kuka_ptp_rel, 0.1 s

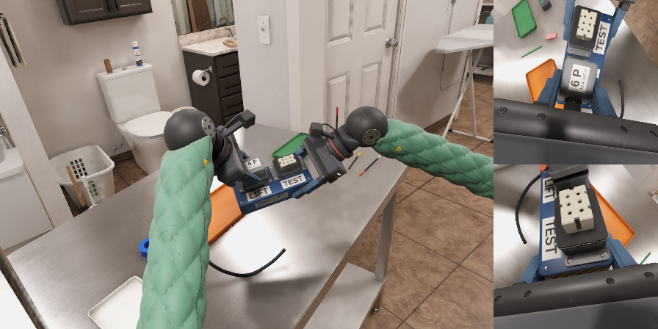R joints 41 21 -47 111 -140 68 -26, 784 88 161, 50 60 -62, 85 -24 46, 75. L joints 40 38 -26 107 -99 83 -73, 794 192 223, 21 -67 -71, -85 23 -47, 41. Torso joints 696. Camera 231 528 603, 76 -44 -49, -55 -83 -10

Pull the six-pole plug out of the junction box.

R: PTP_REL {A1 -0.03, A2 -0.34, A3 0.55, A4 -0.16, A5 1.77, A6 1.27, A7 1.29}
R: GRIP(64.7)
L: PTP_REL {A1 -1.25, A2 0.31, A3 0.83, A4 1.24, A5 -1.08, A6 -2.19, A7 -0.53}
L: GRIP(31.6)
